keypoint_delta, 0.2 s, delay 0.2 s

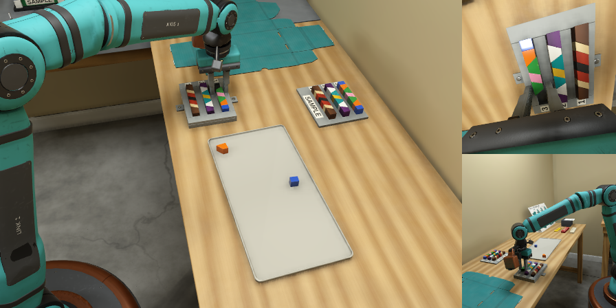R -36 724 942, 0 100 0, -97 0 -22, 28. Camera 758, 0 73 69, 100 0 0

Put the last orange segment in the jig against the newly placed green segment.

R500483499496501499504501502
